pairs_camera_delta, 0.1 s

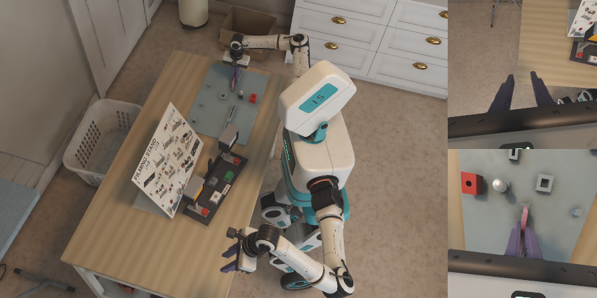R 59 -366 2326, -2 56 83, -96 -25 15, 8. L 7 369 1440, -45 47 76, 11 -82 56, 39. Base. Camera 1780, 2 -56 -83

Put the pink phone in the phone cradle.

R: position x=-1 y=-9 z=-18 rotation rx=+0.1 ry=-0.1 rz=+0.1 grip=-8 | L: position x=+0 y=+0 z=+0 | base forward=+0 left=+0 turn_left=+0.0
